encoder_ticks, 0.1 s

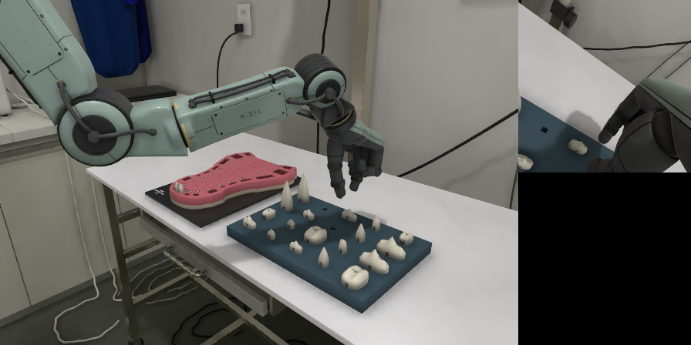R joints 19 18 86 17 -71 -27, 675 -130 875, 0 1 -100, 99 13 0, 12, tips 19 34 148, 21 78 150, 8 52 89, -13 48 79. Torso joints 717. Camera 138 -660 1209, 48 79 -38, 85 -53 -3
2269,2257,3024,2244,1237,1735,12,19,34,148,21,78,150,8,52,89,-13,48,79,717

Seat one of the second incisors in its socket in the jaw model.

2299,2324,2900,2260,1287,1691,12,20,34,148,21,78,150,8,52,89,-13,48,80,717
